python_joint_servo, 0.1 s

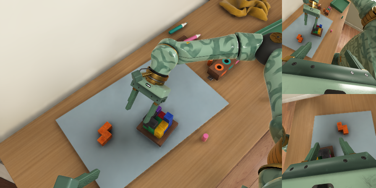R joints 93 68 -90 105 -78 69 -77, 483 -233 136, 6 66 -75, 99 -11 -1, 65. L joints 84 29 -39 122 -105 104 -30, 357 20 347, -12 -73 -67, -99 7 11, 110. Torso joints 278. Base. Camera 266 57 848, 30 -42 -86, -83 -55 -2
right.servo_j([1.631, 1.189, -1.574, 1.837, -1.368, 1.208, -1.338])
right.gripper.move(0.065)
left.servo_j([1.470, 0.505, -0.678, 2.131, -1.827, 1.817, -0.524])
left.gripper.move(0.110)
torso.move(0.278)
base.move(0.000, 0.000, 0.000)

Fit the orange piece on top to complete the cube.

right.servo_j([1.708, 1.036, -1.629, 1.793, -1.562, 1.275, -1.161])
